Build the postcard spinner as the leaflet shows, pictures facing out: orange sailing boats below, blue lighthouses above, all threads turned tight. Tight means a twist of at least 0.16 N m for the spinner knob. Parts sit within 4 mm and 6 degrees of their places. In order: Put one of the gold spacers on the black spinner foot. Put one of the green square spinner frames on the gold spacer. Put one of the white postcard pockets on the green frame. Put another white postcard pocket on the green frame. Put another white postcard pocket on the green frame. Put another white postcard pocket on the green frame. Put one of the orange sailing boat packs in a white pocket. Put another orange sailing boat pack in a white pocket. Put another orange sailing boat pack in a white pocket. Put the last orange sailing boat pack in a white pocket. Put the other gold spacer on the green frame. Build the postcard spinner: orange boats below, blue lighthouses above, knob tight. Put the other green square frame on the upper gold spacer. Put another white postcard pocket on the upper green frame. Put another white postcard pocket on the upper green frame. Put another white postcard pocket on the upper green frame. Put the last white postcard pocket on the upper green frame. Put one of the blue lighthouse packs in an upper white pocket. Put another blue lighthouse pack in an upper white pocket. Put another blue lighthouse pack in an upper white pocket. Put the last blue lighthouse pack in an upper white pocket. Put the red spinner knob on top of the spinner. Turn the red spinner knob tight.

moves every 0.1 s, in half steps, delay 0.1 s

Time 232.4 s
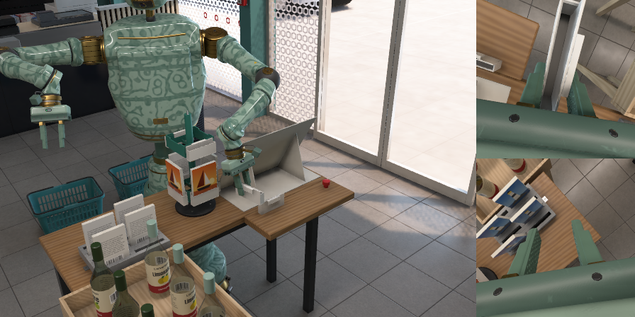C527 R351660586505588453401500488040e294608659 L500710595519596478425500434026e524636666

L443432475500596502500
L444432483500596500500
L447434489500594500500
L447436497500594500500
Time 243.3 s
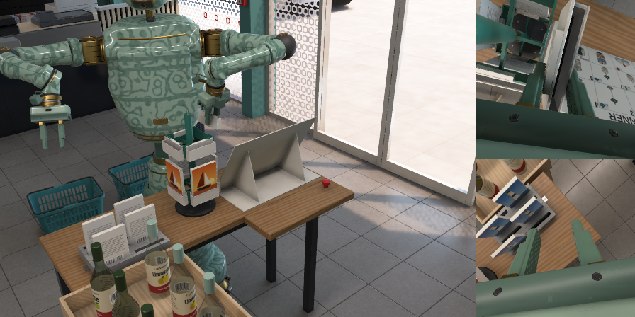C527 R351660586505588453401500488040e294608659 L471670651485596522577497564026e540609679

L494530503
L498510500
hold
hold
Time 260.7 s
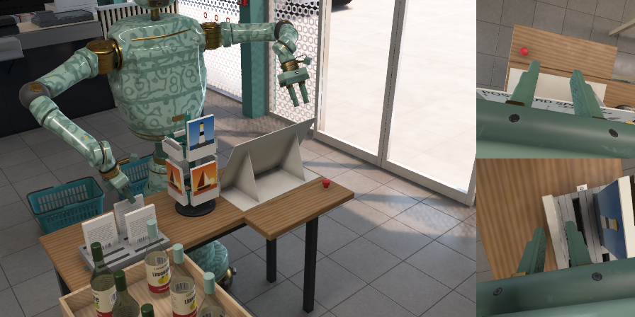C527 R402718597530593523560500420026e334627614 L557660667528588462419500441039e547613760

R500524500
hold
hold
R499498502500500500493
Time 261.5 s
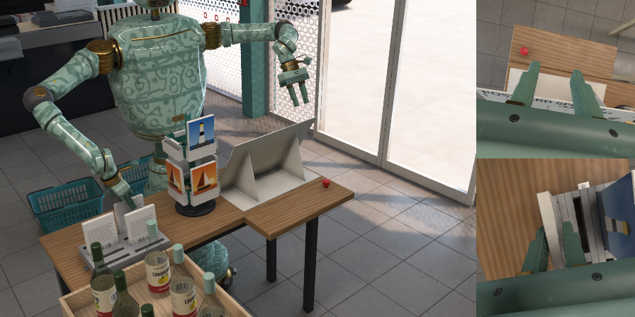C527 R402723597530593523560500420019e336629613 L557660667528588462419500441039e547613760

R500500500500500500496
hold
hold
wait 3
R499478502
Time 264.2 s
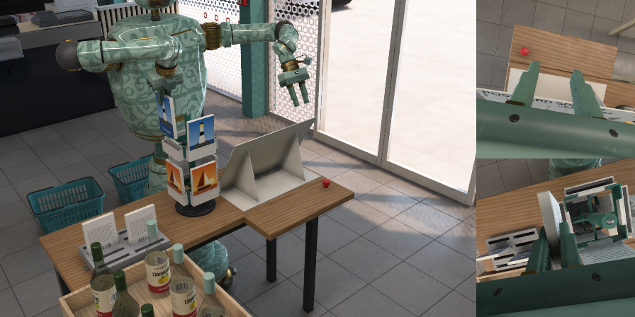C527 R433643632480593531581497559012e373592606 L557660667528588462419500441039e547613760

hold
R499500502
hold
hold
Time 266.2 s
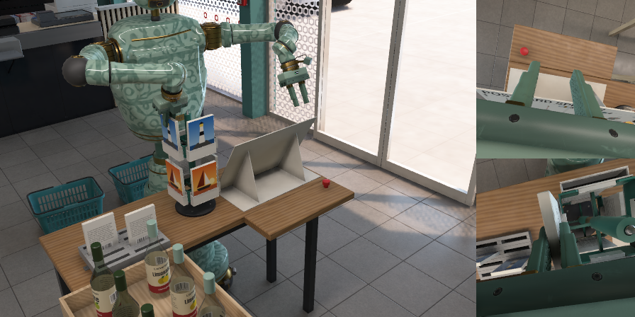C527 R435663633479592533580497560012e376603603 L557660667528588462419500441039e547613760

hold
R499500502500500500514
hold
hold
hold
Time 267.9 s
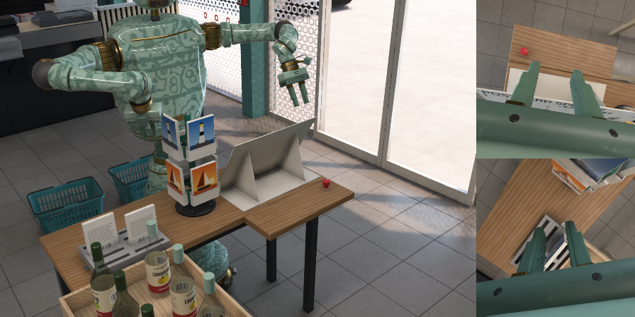C527 R422667605505596529599498488026e350607606 L557660667528588462419500441039e547613760

R427594424487560505500
R415582421489554506500
R406570417491548505500
R399560416493544506500
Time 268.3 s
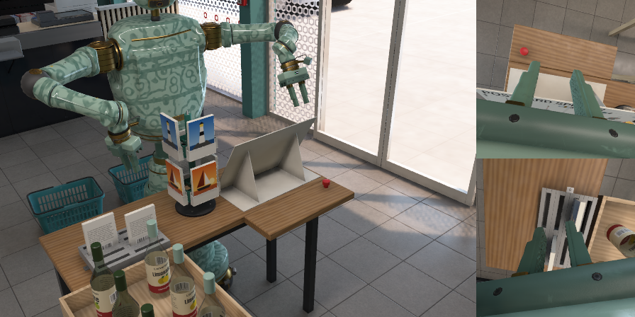C527 R407687589512598516584499446026e338615610 L557660667528588462419500441039e547613760

R403558422496538505500
R413564431496532505500
R438564448497524503500
R468562473497512503500
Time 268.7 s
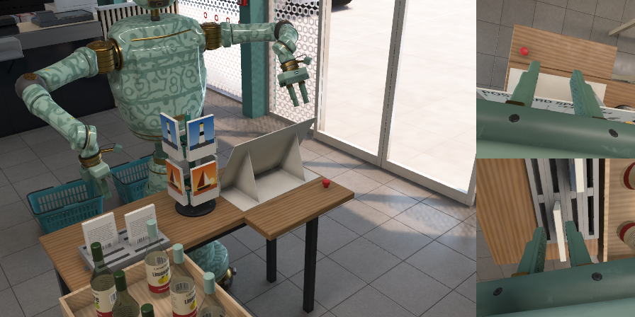C527 R386700573512599510565500424026e332620614 L557660667528588462419500441039e547613760

R491544491
R498520499
hold
hold
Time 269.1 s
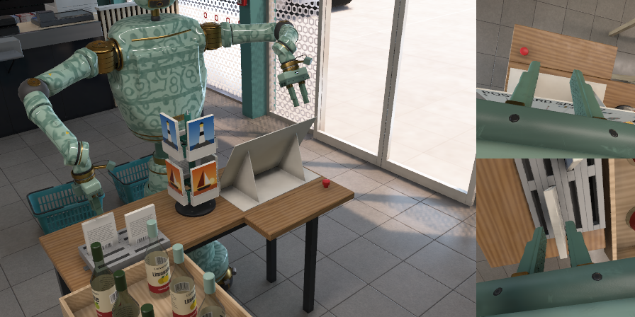C527 R382709569511599508560500420026e334623613 L557660667528588462419500441039e547613760

R503518503
R505538504
R503550503501502498500e518516493
R502550501
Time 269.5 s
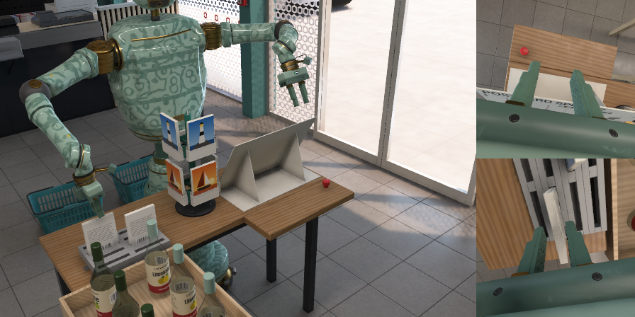C527 R382713569511599508561500421026e335625613 L557660667528588462419500441039e547613760

R500550500500500500500
R499544502
R499526502
hold
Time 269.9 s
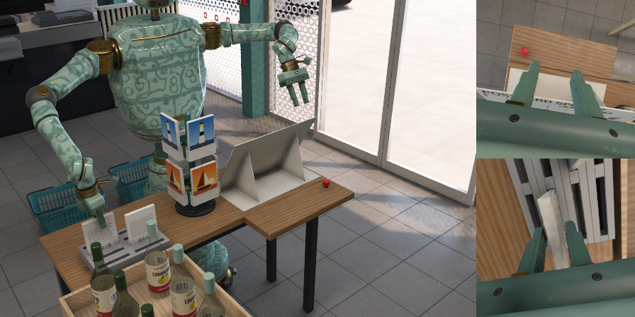C527 R382724569512599509560500420026e339629611 L557660667528588462419500441039e547613760

hold
R500498500500500500493
hold
R500500500500500500493
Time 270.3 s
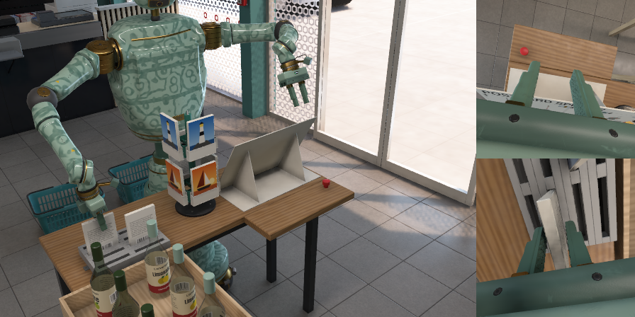C527 R382725569512599509560500420021e340629611 L557660667528588462419500441039e547613760

hold
R499498502500500500495
hold
R500498500
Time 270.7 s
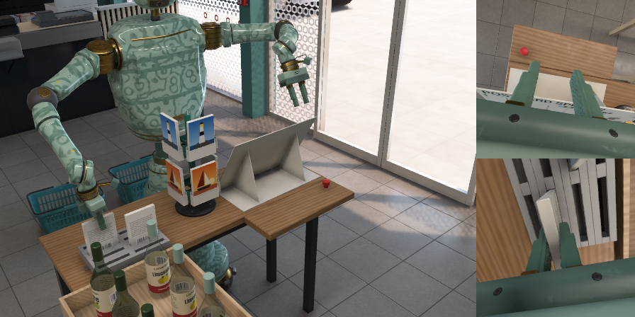C527 R382725569512599509560500420011e340630611 L557660667528588462419500441039e547613760

hold
R500498500500500500497
R499498502500500500504
hold
R500496500
R500476500
R500454500
R498438499
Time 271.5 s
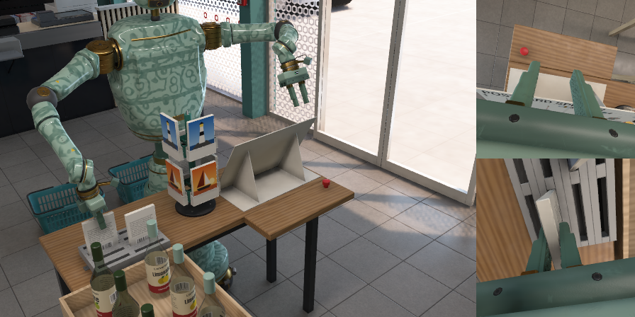C527 R383723569512599509560500420012e339629611 L557660667528588462419500441039e547613760

R499432502
R508424512500504500500
R517418525500510500500
R525404537500516500500
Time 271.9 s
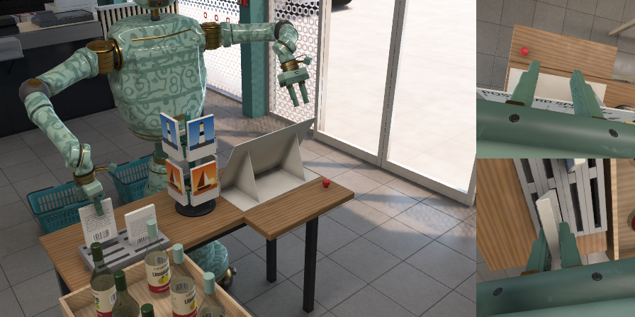C527 R383709570512599508559500420012e334622613 L557660667528588462419500441039e547613760

R532392547500520500500
R537384554500522500500
R540380557500522500500
R542380558501524498500
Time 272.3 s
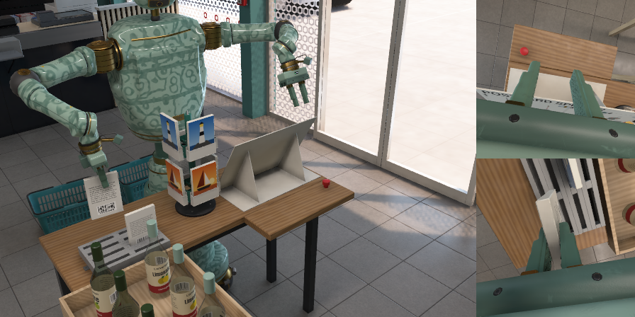C527 R390687579513599506548499412012e326616617 L557660667528588462419500441039e547613760

R545380561503526499500
R546382564503526499500
R550384566500526500500e518464488 Le500502500
R552386566500526500500
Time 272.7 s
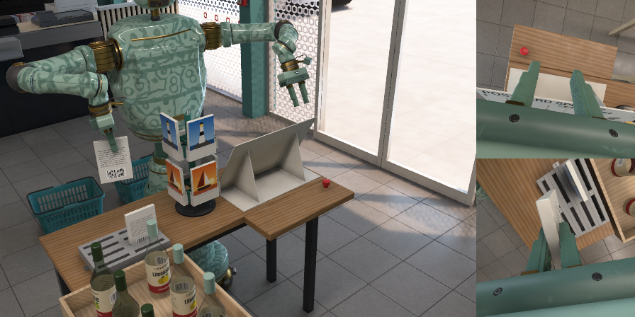C527 R399662592514599503531499405012e325611618 L557660667528588462419500441039e547613760

R556388571500526500500
R559396574503528499500
R565400577503530499500
R569408581501530498500
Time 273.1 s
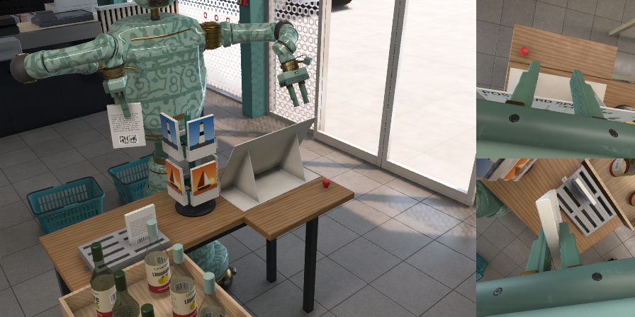C527 R410639606514599500512498401012e333602614 L557660667528588462419500441039e547613760

R577418584500532500500
R585436590500534500500e608438482
R593452596501536498500
R599472598501538498500
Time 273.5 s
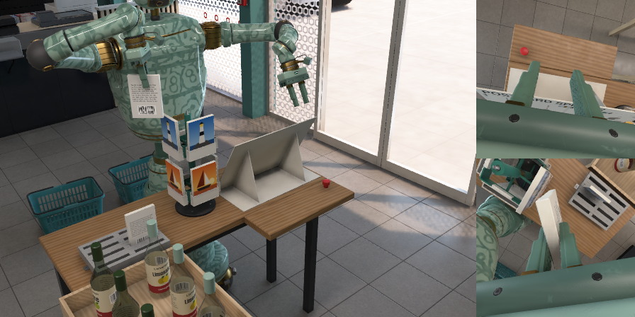C527 R425622623514599496488498401012e352590609 L557660667528588462419500441039e547613760

R602490595501540498500
R606510591501546498500
R605528584501552498500
R599558563501556498500
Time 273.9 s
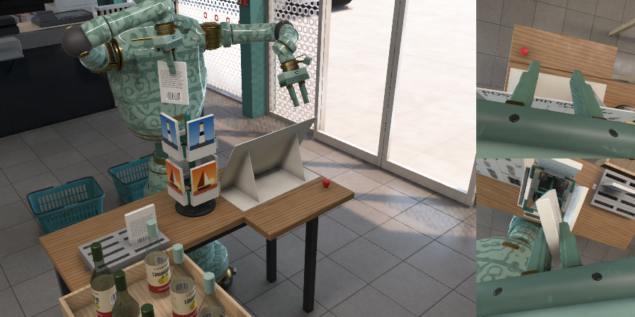C527 R447619642512599492459497409012e381582610 L557660667528588462419500441039e547613760

R588582543501556498500
R569594526501548498500
R552594516501538498500
R529580508501524498500
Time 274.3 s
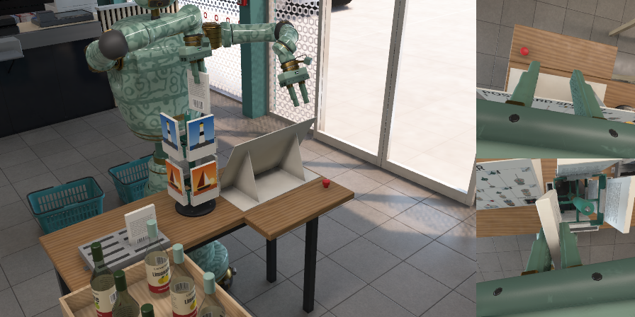C527 R465634652508599487427497431012e405588615 L557660667528588462419500441039e547613760

R513562506
R504534502500504500500
hold
hold
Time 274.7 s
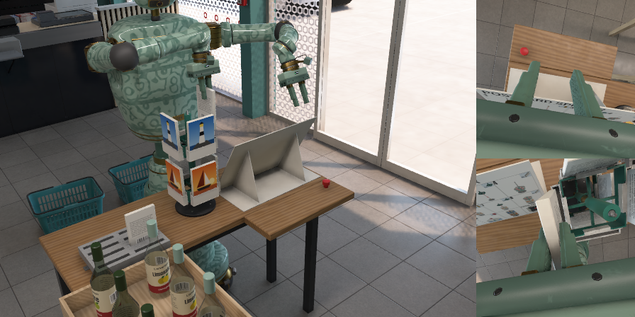C527 R469648653507599486420497440012e410597615 L557660667528588462419500441039e547613760

R499500502
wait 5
R497506497502500501500
R494514493504498500500
R492518492
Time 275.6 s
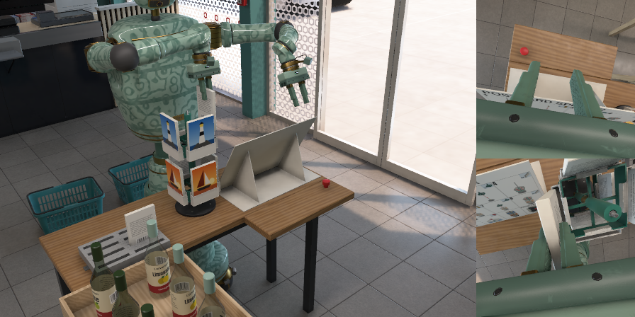C527 R469648653506599487420497440012e410597615 L557660667528588462419500441039e547613760

R492516492503500499500
R495516496
R496518498502500501500
R496524498
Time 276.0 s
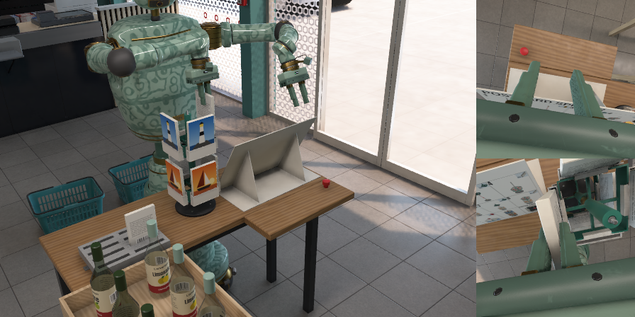C527 R468652651507599489420499440012e408601613 L557660667528588462419500441039e547613760

R498532499
R498538499
R499540502
R499532502e503528499
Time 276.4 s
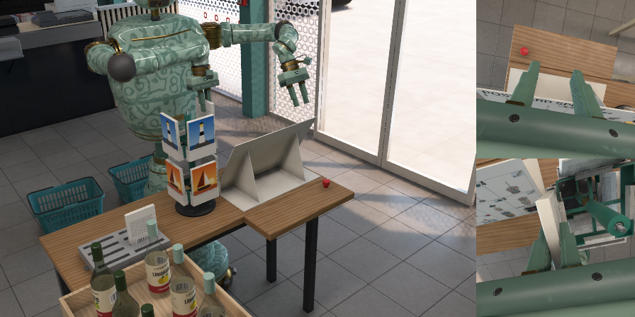C527 R467659651506599490420499439012e408605612 L557660667528588462419500441039e547613760

R499524502
hold
hold
R498500499
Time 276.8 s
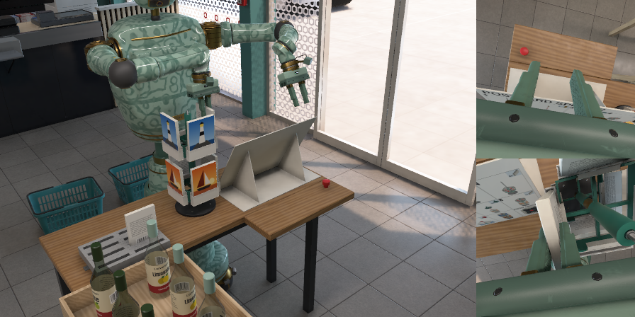C527 R467664651507599490420499439012e408609612 L557660667528588462419500441039e547613760

hold
R500502500500500500514
hold
hold
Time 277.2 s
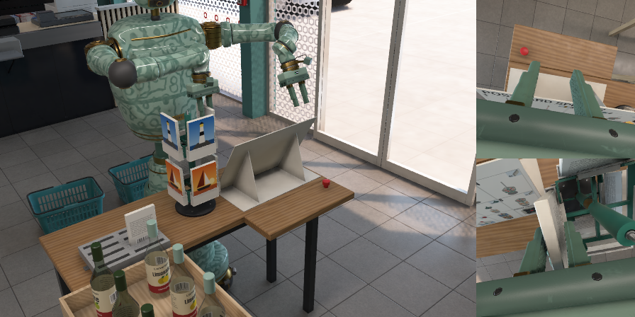C527 R467665651507599490420499440026e408609612 L557660667528588462419500441039e547613760

hold
R497494501
R497476501
R498456499
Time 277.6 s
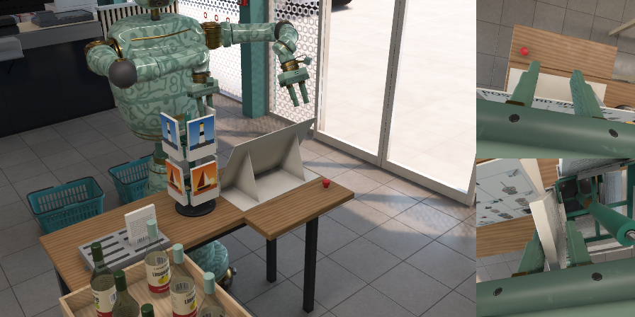C527 R467664651506599490420499440026e408609612 L557660667528588462419500441039e547613760

R497442492500506500500
R494440480498518499500
R480446447495546498500
R468458414491570496500
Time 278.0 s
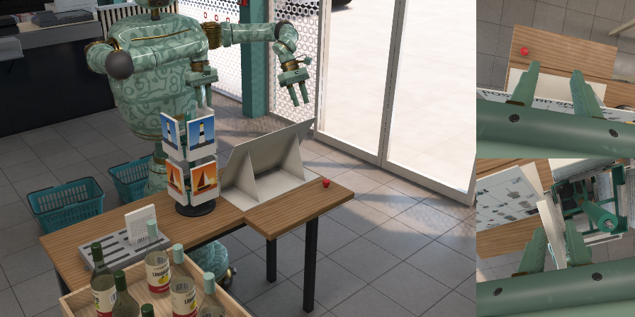C527 R466652648506599488415499447026e406602612 L557660667528588462419500441039e547613760

R457476385489584495500
R450496371486586496500
R447518367486578498500
R445536373486566502500
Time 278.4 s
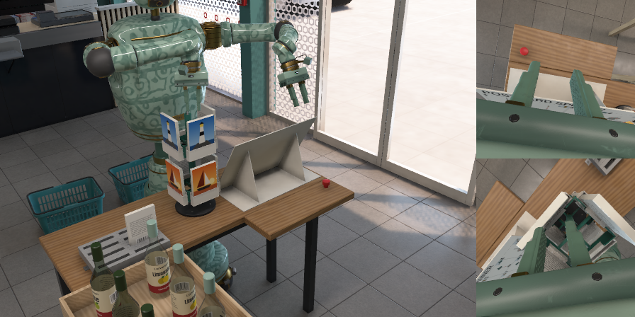C527 R457649624499598478400500504026e394598607 L557660667528588462419500441039e547613760

R437556385488556503500
R429572399488548503500
R421584412490544502500
R418590424492540503500
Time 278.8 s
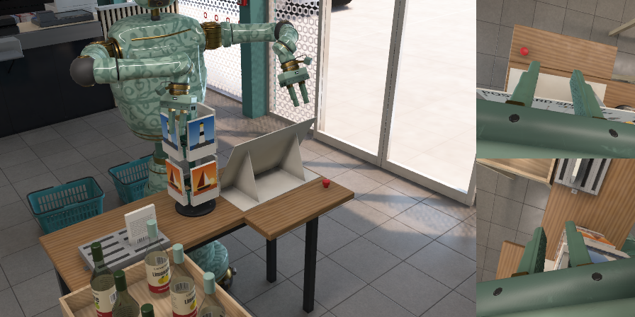C527 R443661600487595473410500543026e381604604 L557660667528588462419500441039e547613760

R415596434494538504500
R416598439494534504500
R416600443494532504500
R418602448497532503500
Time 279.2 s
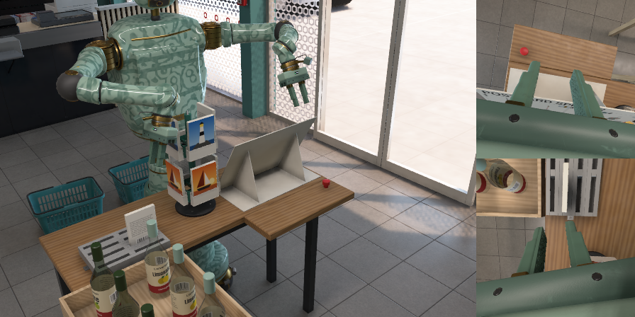C527 R426682586477594474425500566026e369615603 L557660667528588462419500441039e547613760

R427600457497528503500
R443594466497520503500
R465580480497512501500
R484562493
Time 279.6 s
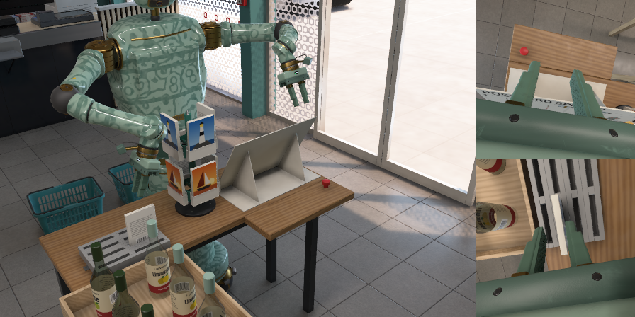C527 R411703578470593477438500579026e362626604 L557660667528588462419500441039e547613760

R496534498
R500510500500500500500
hold
R501498503
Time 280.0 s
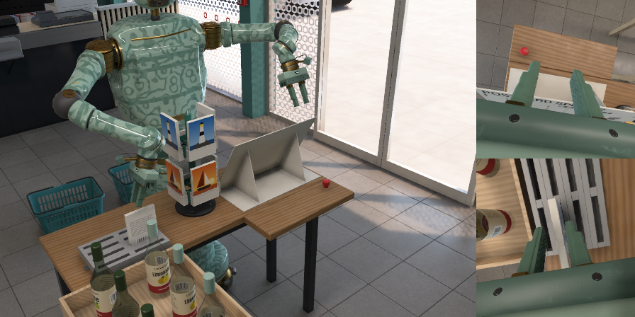C527 R410709577470593478439500579026e362631605 L557660667528588462419500441039e547613760

R499502502
R499518502
R499534502498502499500
R498546504
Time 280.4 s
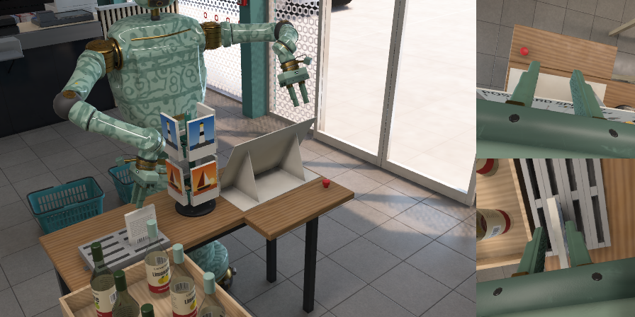C527 R410711577470593478439500580026e362632605 L557660667528588462419500441039e547613760

R499550502
R499550502
R501544503
R502526501
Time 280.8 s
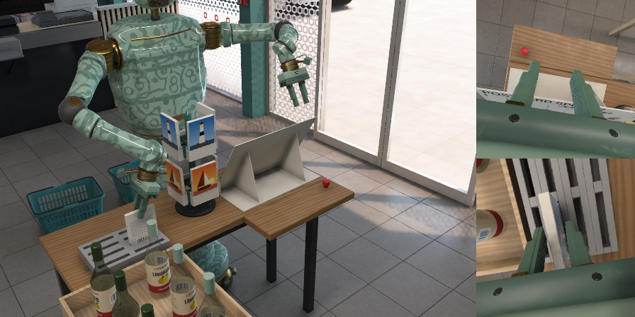C527 R410722577470593477440500580026e365638607 L557660667528588462419500441039e547613760

R500508500
hold
R499498502500500500493
hold
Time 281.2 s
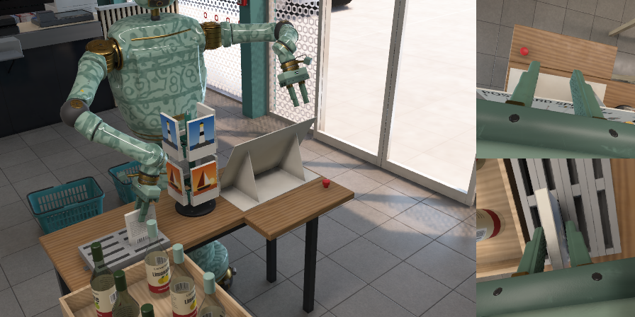C527 R410724578470593477440501580026e366640608 L557660667528588462419500441039e547613760

R500498500500500500493
hold
R499500502500500500497
R499500502
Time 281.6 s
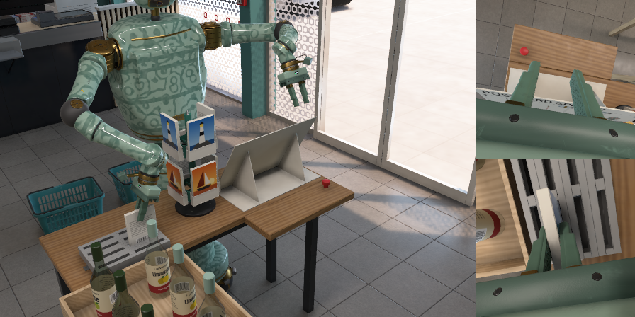C527 R410724577470593477440500580012e366640608 L557660667528588462419500441039e547613760

R499500502500500500497
R500500500500500500497
R500500500500500500497
R500500500500500500497
R500500500500500500497
R500500500500500500497
R497500501500500500497
R497500501500500500497
R500500500500500500504
R500500500
R500496500
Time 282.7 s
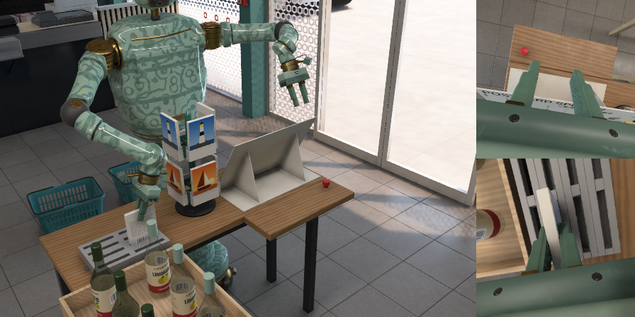C527 R410724578470593477440500580012e366640608 L557660667528588462419500441039e547613760

R500478500
R500456500
R498440499
R497432503
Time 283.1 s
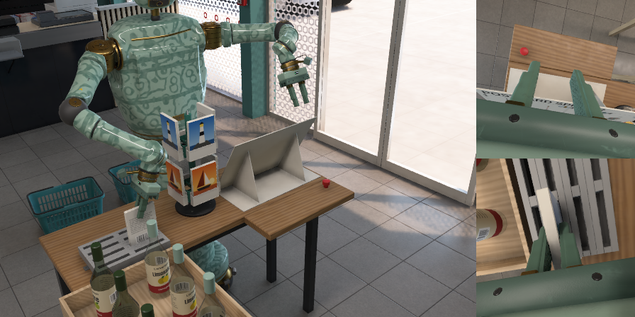C527 R410720578470593477440500580012e365637607 L557660667528588462419500441039e547613760

R496428514
R493424525
R488410543
R484398556
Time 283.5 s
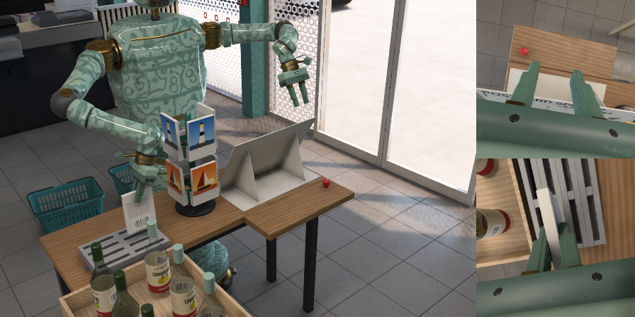C527 R410705580470593477440501580012e360629605 L557660667528588462419500441039e547613760

R482390564
R483386569
R484386572
R485386574500500500500
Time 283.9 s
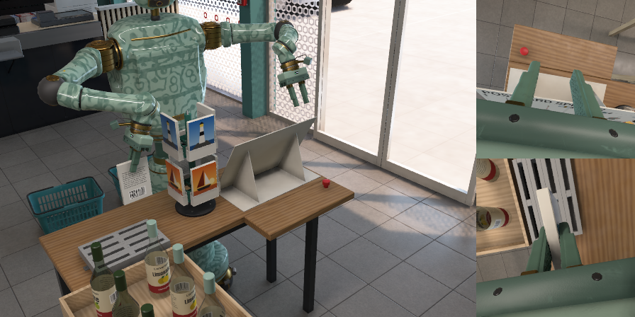C527 R407682593471593477440501580012e352618605 L557660667528588462419500441039e547613760

R485388579e494428504
R489392585e502428505
R495398590499502502500e515426505
R501406597e531432503
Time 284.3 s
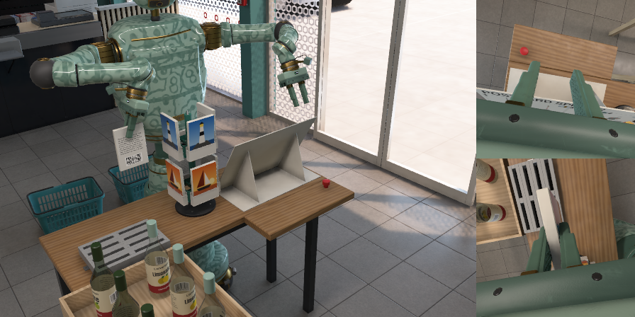C527 R404659610472593476439502579012e350604606 L557660667528588462419500441039e547614760

R514424607
R531442614e593460493
R553462613e624466496
R576472606501500498500e652480508
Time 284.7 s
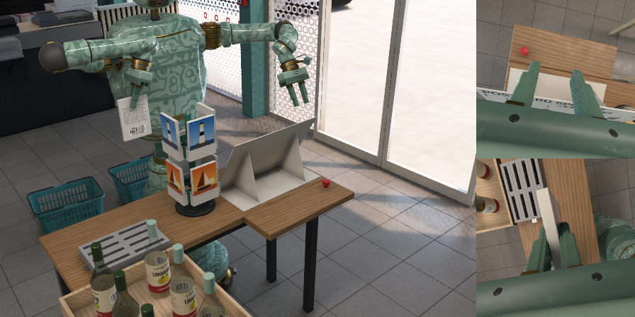C527 R407643631471592475440502580012e362592606 L556660667528588462419500441039e547613760

R597484593
R607494580
R600510566
R584524552501500498500
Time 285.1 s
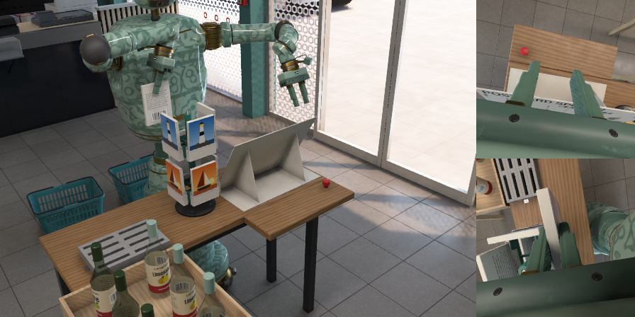C527 R425639650471592475440502580012e394589610 L557660667528588462419500441039e547613760

R552536532
R525542513
R507528503
R501510503
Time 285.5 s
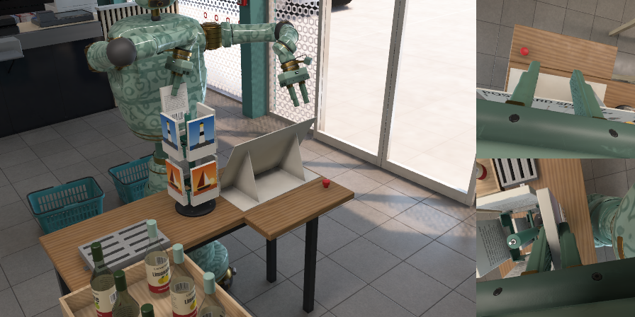C527 R437645657471592475440503580012e408594615 L557660667528588462419500441039e547613760

hold
hold
hold
hold
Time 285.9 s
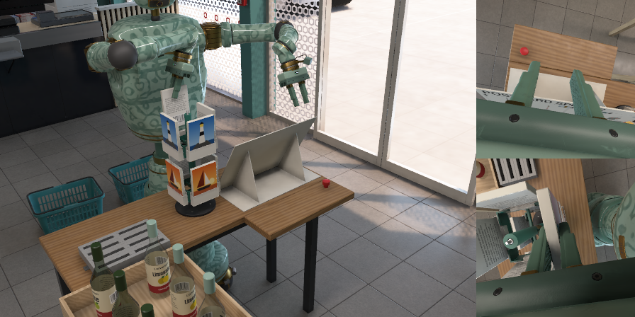C527 R437647657471593475440503580012e409595615 L557660667528588462419500441039e547613760

R502506496
R502514495501500503500
R503518493
R502516495501500503500
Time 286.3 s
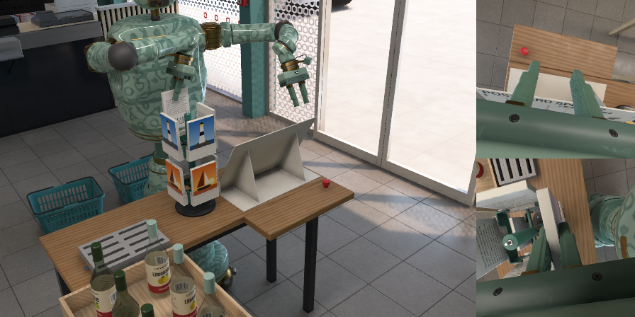C527 R438649657470592476440501580012e409596614 L557660667528588462419500441039e547613760

R502516496
R501518498
R501524498
R500532500
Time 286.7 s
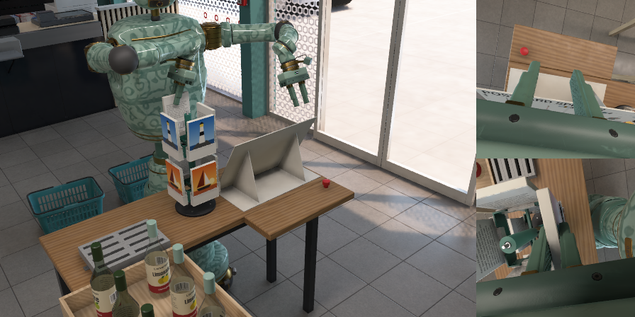C527 R438653656470592476440501580012e409599614 L557660667528588462419500441039e547613760

R500538500
R500538500
R499532502
R499524502
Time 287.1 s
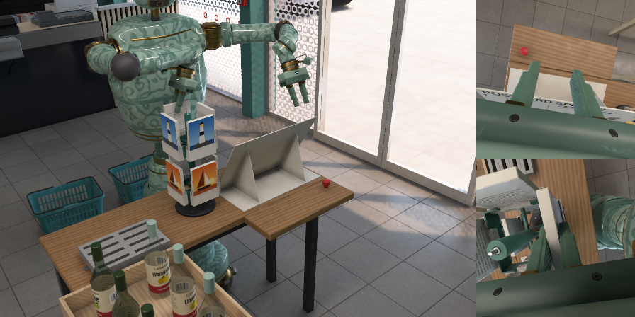C527 R438661655469592476440501580012e410604613 L557660667528588462419500441039e547613760

R499512502
hold
hold
hold
